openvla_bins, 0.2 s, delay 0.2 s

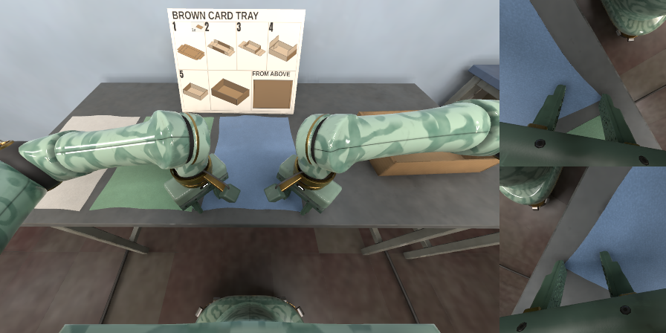R 112 87 407, -1 59 81, -69 -59 42, 45. L -101 85 408, 0 59 81, -73 55 -40, 45. Base. Head 0 54. Camera 398, 0 -58 -81

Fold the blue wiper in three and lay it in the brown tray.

127 129 128 128 129 130 97 128 128 128 128 128 128 97 128 128 128 128 128
